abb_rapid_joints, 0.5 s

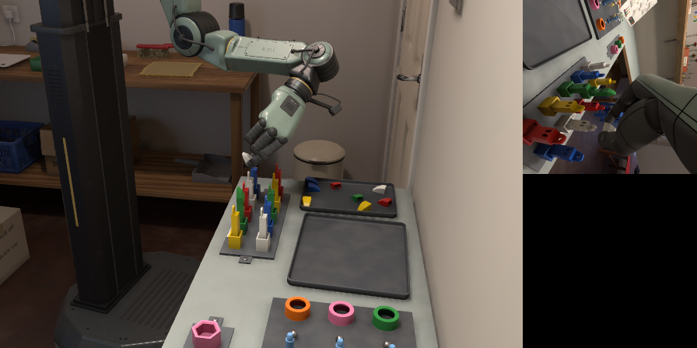R joints 11 19 74 -51 -106 47, 474 -237 130, -62 -11 -78, 17 -99 0, 7, tips 20 37 148, 21 72 150, 9 54 76, -13 51 67. Torso joints 784. Base. Camera 864 -1290 617, -30 85 -42, 94 34 1
MoveAbsJ [10.6,18.6,73.5,-50.5,-106.4,47.4], vmax, fine, tool0;
g_MoveTo 6.8;
Set_thumb [19.9,37.1,148.4];
Set_index [21.2,71.7,150.1];
Set_middle [8.5,54.3,75.9];
Set_ring [-13.5,51.2,67.1];
Set_torso [784.2];
Set_base [0.0,0.0,0.0];

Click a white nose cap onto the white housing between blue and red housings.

MoveAbsJ [10.8,19.2,71.4,-50.5,-106.2,47.9], vmax, fine, tool0;
g_MoveTo 0.0;
Set_thumb [20.9,41.6,147.3];
Set_index [22.2,67.3,149.1];
Set_middle [8.5,53.1,79.5];
Set_ring [-13.5,51.2,69.6];
